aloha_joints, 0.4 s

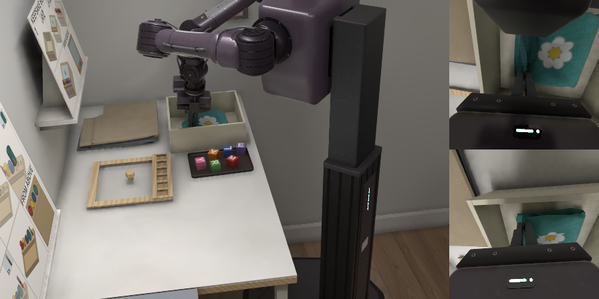R joints 89 17 -118 73 -55 10 17, 550 -65 64, 2 14 -99, -74 -67 -11, 5. L joints 90 10 -117 89 -62 -8 121, 474 12 65, 15 1 -99, -74 -66 -12, 4. Torso joints 787. Base. Camera -719 1446 1096, 51 -69 -52, -82 -57 -5
[1.565, 0.168, -2.039, 1.546, -1.082, -0.145, 2.106, 0.04, 1.561, 0.288, -2.064, 1.275, -0.954, 0.177, 0.303, 0.05, 0.787, 0.000, 0.000, 0.000]

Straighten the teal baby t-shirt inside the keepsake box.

[1.580, 0.070, -2.083, 1.545, -1.155, -0.254, 2.209, 0.06, 1.543, 0.424, -2.044, 1.432, -0.799, 0.035, 0.288, 0.06, 0.787, 0.000, 0.000, 0.000]
